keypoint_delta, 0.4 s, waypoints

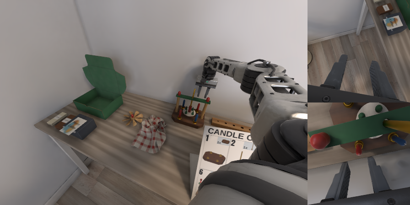R 310 394 594, 0 100 -1, -91 0 41, 32. L -425 129 25, -33 83 45, 81 0 59, 40. Base. Head -36 37. Camera 561, 0 61 80, 100 0 0

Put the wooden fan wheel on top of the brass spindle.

R474415498493500491497500500 L501501499498498501499498500 B500500500 E500500
